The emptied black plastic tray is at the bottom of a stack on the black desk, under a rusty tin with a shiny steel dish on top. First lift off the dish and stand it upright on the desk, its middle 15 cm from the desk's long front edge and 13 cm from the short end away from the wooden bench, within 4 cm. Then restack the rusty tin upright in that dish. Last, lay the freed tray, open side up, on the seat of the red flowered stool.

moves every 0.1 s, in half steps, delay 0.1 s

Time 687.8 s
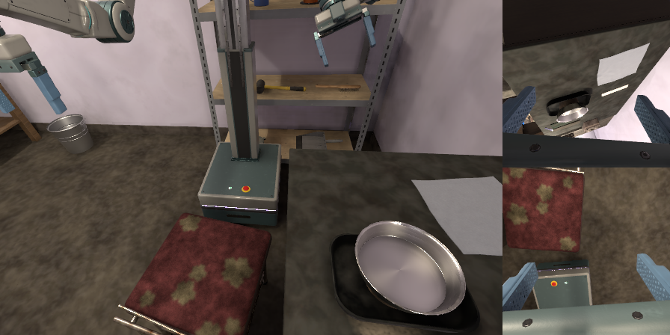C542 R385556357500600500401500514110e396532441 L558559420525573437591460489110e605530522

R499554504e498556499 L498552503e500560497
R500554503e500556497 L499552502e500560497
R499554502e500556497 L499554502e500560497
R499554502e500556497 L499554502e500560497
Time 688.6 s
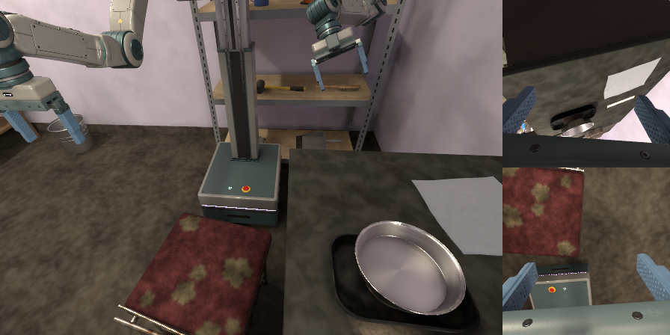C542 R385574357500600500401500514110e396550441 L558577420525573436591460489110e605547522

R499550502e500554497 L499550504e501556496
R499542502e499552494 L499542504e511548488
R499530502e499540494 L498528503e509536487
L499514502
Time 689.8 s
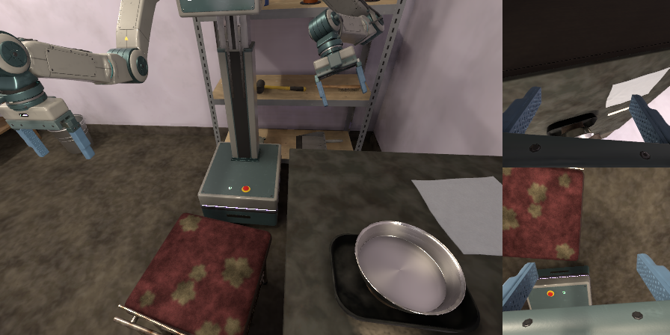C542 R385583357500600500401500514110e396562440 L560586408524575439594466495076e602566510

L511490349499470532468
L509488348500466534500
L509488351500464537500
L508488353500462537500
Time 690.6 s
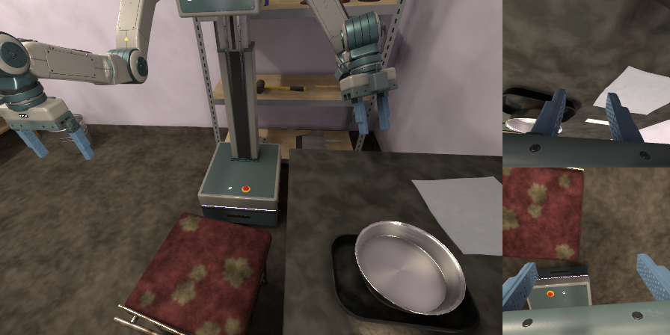C542 R385583357500600500401500514110e396562440 L563584365516583447596500529044e581578474

L509488355500460537500
L509488351500462537500
L511488349500464534500
L512488348499466532500
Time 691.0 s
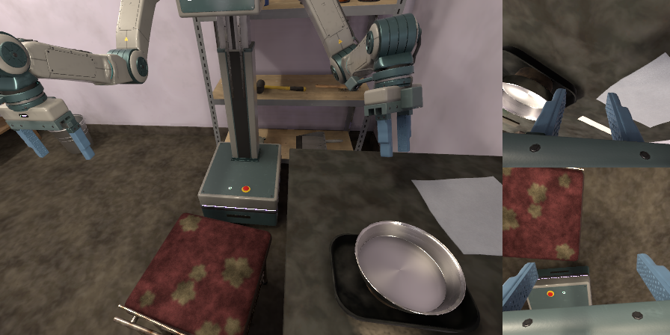C542 R385583357500600500401500514110e396562440 L565583340508586450585520550044e569573449

L512488351499468529500
L510488364500474524500
L507490384499480519500
L505492422
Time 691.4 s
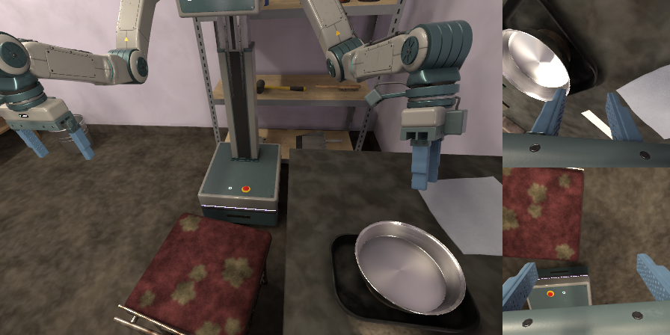C542 R385583357500600500401500514110e396562440 L567582320504587452574530560044e562565434

hold
hold
R499496504
hold
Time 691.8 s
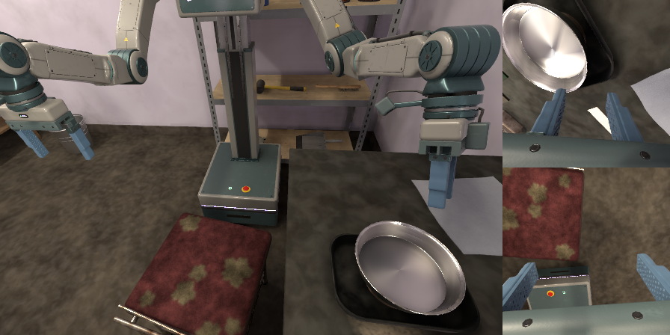C542 R385583357500600500401500514110e396562440 L567581312502587451570533563044e558557426

hold
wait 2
L499496504
L499494504
hold
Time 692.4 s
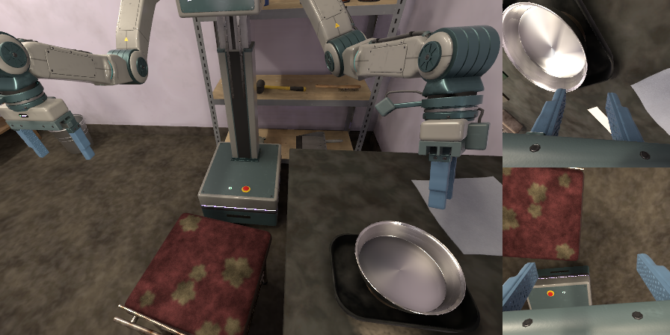C542 R385583357500600500401500514110e396562440 L567581312503587451570533563044e558557426

hold
hold
L492522494
L483548485
L478572476
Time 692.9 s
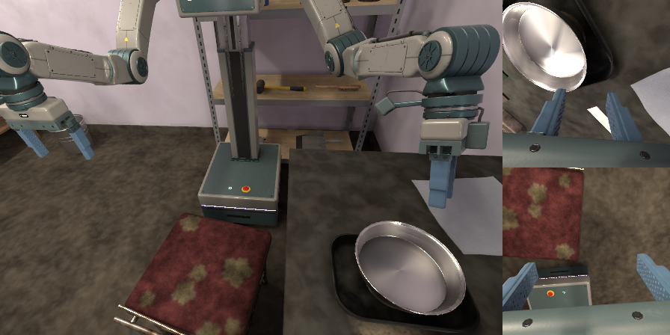C542 R385583357500600500401500514110e396562440 L567582312503587451570533563044e558558426

L477580471
L484572471
L489560477
L495536486500500500500
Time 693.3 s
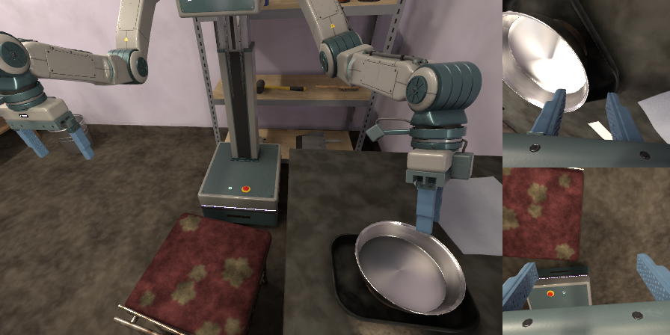C542 R385583357500600500401500514110e396562440 L564595307503587451570533563044e552557423

hold
hold
L499498502500500500460
L498498503500500500460
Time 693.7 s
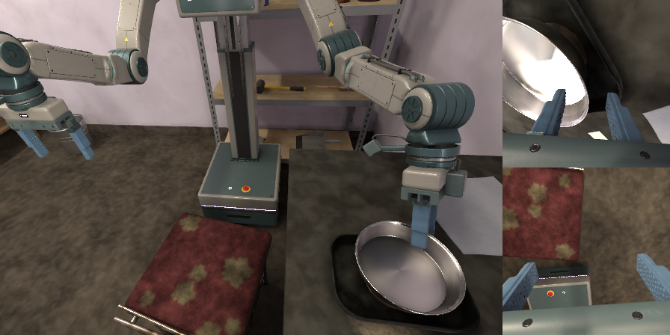C542 R385583357500600500401500514110e396562440 L564598306502587452570533563044e551556422

L498498503500500500460
hold
L499496502500500500460
hold
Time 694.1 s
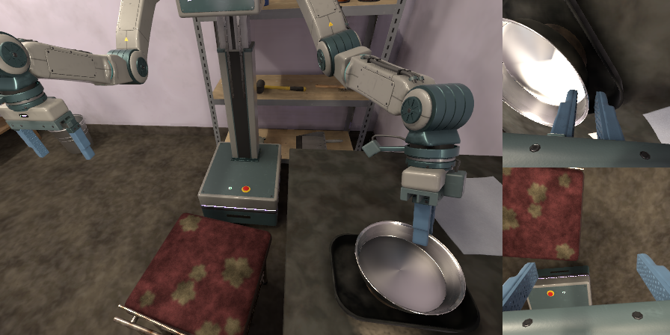C542 R385583357500600500401500514110e396562440 L564599306502588452570533563005e551556422

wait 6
L498494503
hold
hold
hold
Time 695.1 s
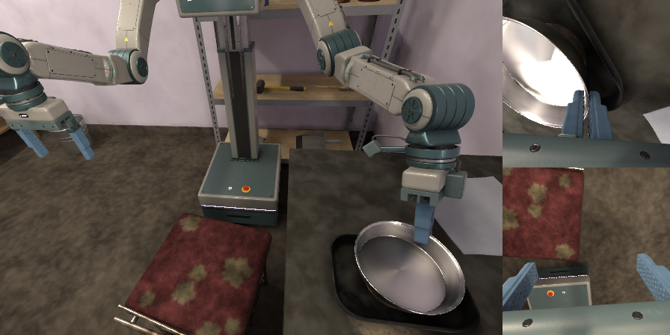C542 R385583357500600500401500514110e396562440 L564599306502588452570533563005e551555422

L499468504
L499442509497498500500
L498422533497494500500
L496422564497490500500
L494448600499486502500
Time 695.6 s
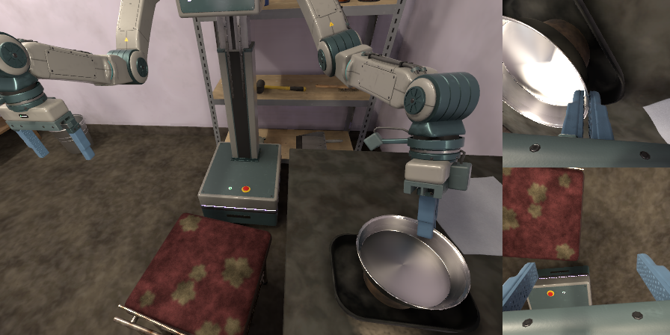C542 R385583357500600500401500514110e396562440 L564593306503588452570533564005e552556423

L492472623499484502500
L490498636499480502500
L491510642500478500500
L490518643500476500500
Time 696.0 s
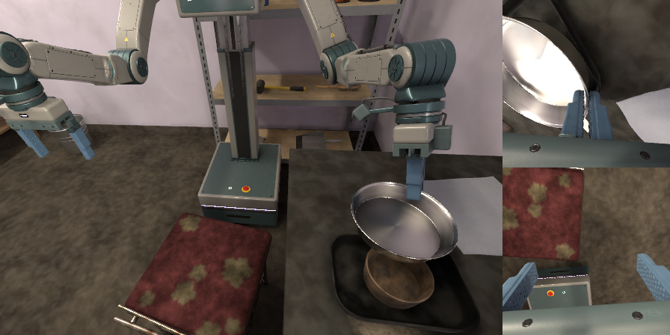C542 R385583357500600500401500514110e396562440 L563588325508587452563533570005e559570439

L489518645500476500500
L490520646500476500500
L491520645500476503500
L491524642500478503500
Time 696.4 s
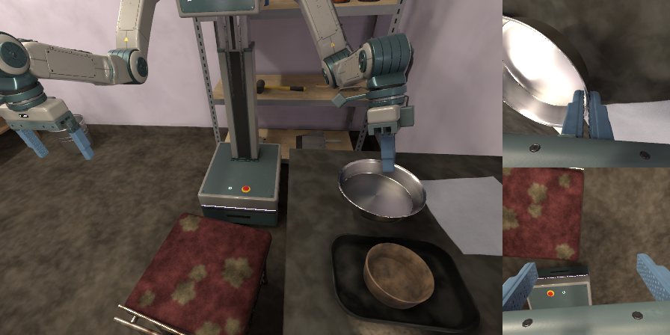C542 R385583357500600500401500514110e396562440 L561591346514587453554533577005e566580457

L491526635499480502500
L490530619500484500500
L493530599500488500500
L495520565
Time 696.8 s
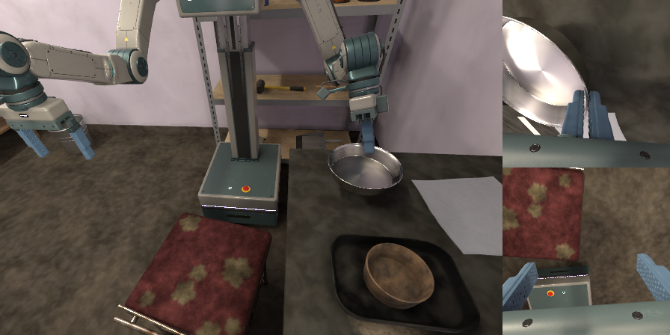C542 R385583357500600500401500514110e396562440 L560595364518587454547533582005e570583469

L497510538
hold
hold
hold
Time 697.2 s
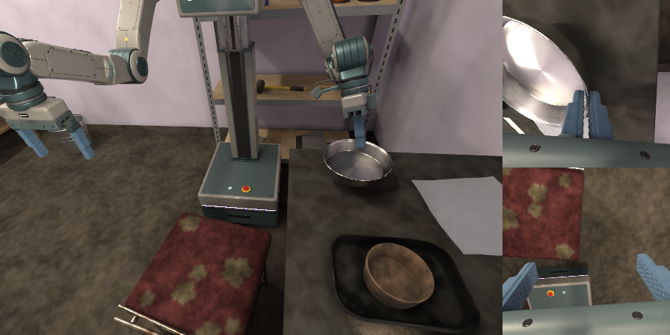C542 R385583357500600500401500514110e396562440 L560598372519588456544533584005e572585477

L498496503
L498496503497500500500
hold
L497508500
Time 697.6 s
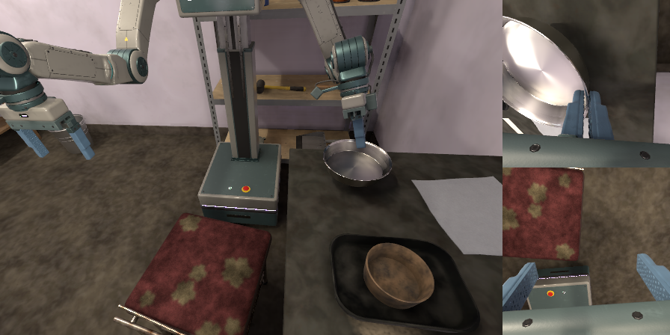C542 R385583357500600500401500514110e396562440 L560598372519588456544533584005e572585477

L497530500
L497546500
L497550500
L499538502
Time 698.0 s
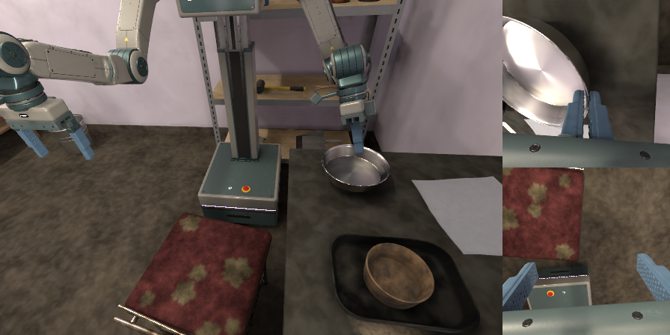C542 R385583357500600500401500514110e396562440 L560604372519588456544533584005e570586479

L499522502
hold
hold
hold
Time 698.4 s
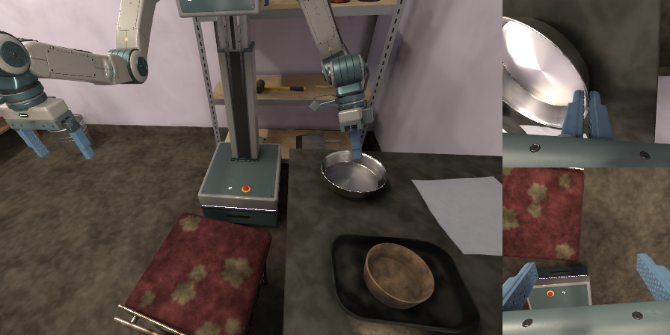C542 R385583357500600500401500514110e396562440 L560607372519587455544534583005e570587480

hold
L499500502500500500525
hold
hold
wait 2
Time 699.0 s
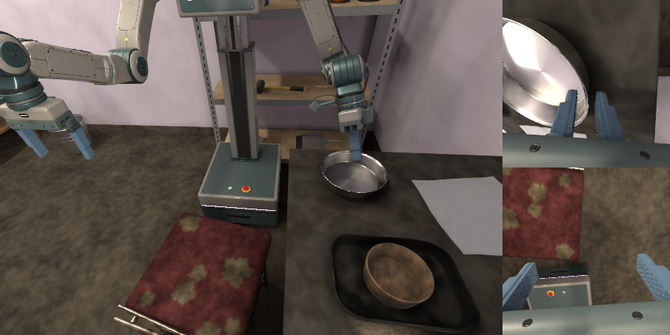C542 R385583357500600500401500514110e396562440 L560607372519587455544534583030e570587480

hold
L501480508
L507450517
L509420514501494506500
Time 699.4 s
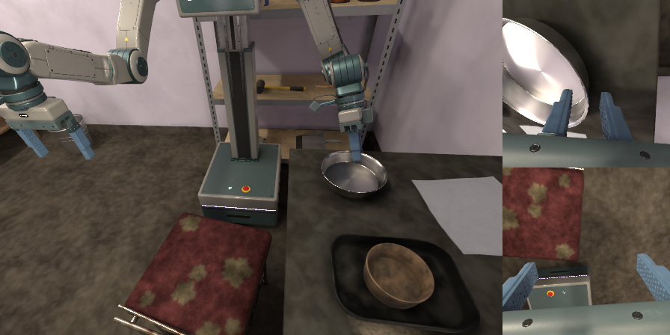C542 R385583357500600500401500514110e396562440 L560607372519587455544533583030e570587480

L508404499501486513500
L502412474502476521500
L493436448501468526500
L486462431500464530510
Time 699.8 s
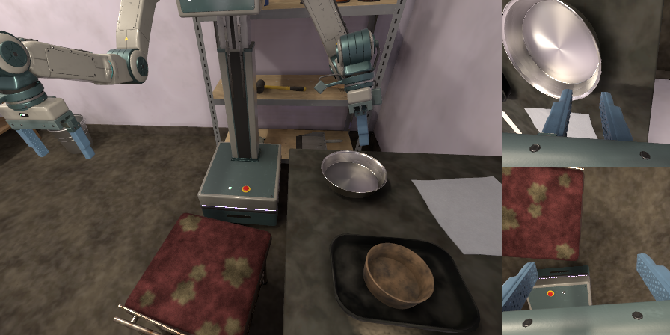C542 R385583357500600500401500514110e396562440 L561593370516589457533536587030e575581472

L482480425501462533500
L481490427501460533500
L483494431501460533500
L482496433501460533500
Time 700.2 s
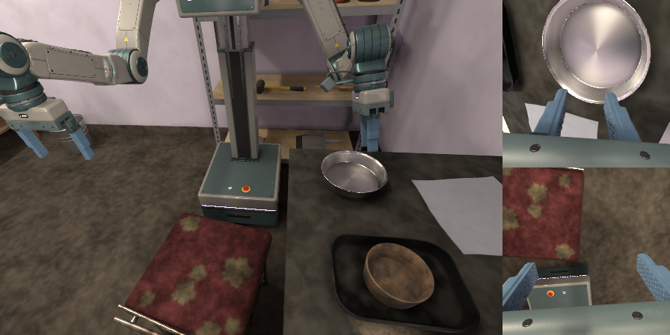C542 R385583357500600500401500514110e396562440 L559591359509591460507539592040e570580460

L483498435501462533500
L483498435499462532500
L481498437498462533500
L483498435498460533500
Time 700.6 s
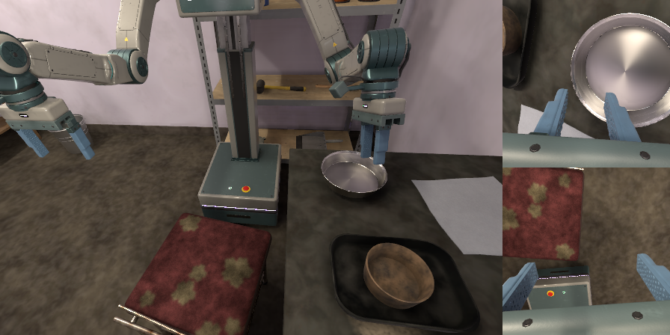C542 R385583357500600500401500514110e396562440 L556591348501592462482538591040e565577452

L484498437501460533500
L483496435501460533500
L483496435501462533500
L481496431499462532500
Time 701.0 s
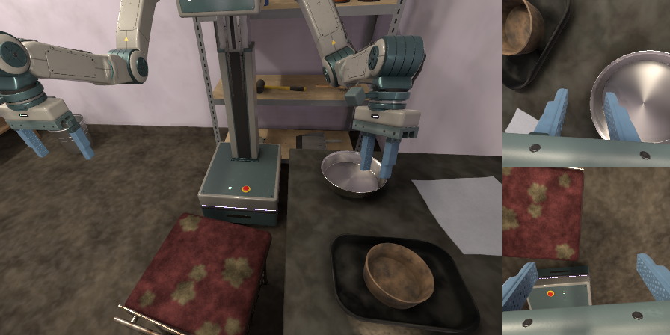C542 R385583357500600500401500514110e396562440 L554592339494592461460533585040e562574446

L482498430499462532500
L481498424499460532500
L482496420500460534500
L481496414499462532500
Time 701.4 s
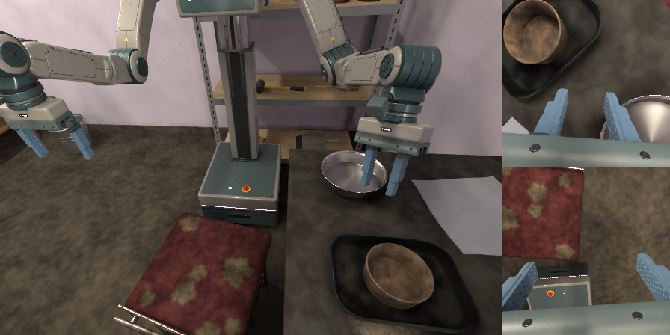C542 R385583357500600500401500514110e396562440 L551592326485590459436523573040e557568436

L480496411499466529500
L482496425499474522500
L488496452499484514500
hold
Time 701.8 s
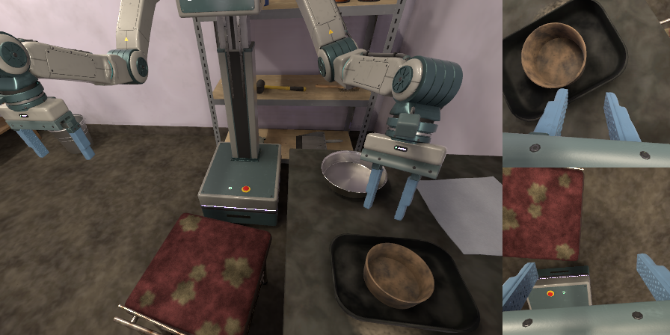C542 R385583357500600500401500514110e396562440 L549592315480588457423513563040e554562429

hold
hold
L499496502
hold
